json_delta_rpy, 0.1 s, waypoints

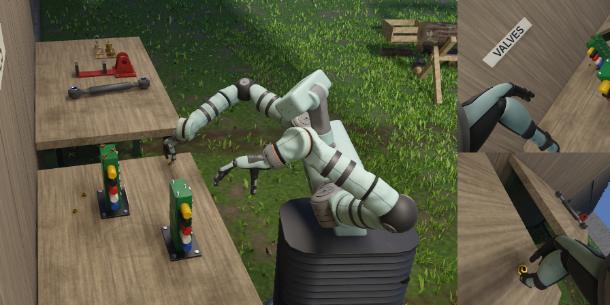R 629 -378 29, 0 0 -100, 61 -80 0, 14, tips 13 20 104, 13 58 105, 5 36 62. L 421 362 400, 33 0 -94, -94 0 -33, 81, tips 13 11 103, 20 -88 105, 5 -90 105. Base. Camera 519 1482 1157, -6 -86 -51, -100 4 4

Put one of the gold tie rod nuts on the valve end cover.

{"right": {"position": {"x": -0.4, "y": -0.1, "z": -2.6}, "rotation": {"roll": 0.0, "pitch": 0.3, "yaw": 0.8}, "grip": 0.11, "thumb": {"thumb_x": 0.0, "thumb_y": 6.0, "thumb_z": -1.0}, "index": {"index_x": 0.0, "index_y": -6.0, "index_z": -1.0}, "middle": {"middle_x": -0.1, "middle_y": 0.1, "middle_z": 0.9}}, "left": {"position": {"x": -0.1, "y": 0.5, "z": -0.1}, "rotation": {"roll": -0.5, "pitch": -0.2, "yaw": 0.1}, "thumb": {"thumb_x": 0.3, "thumb_y": 0.1, "thumb_z": 0.0}, "index": {"index_x": 0.5, "index_y": -1.6, "index_z": -0.9}, "middle": {"middle_x": -0.1, "middle_y": -0.2, "middle_z": 0.0}}, "base": {"forward": -0.2, "left": 0.6, "turn_left": 0.0}}
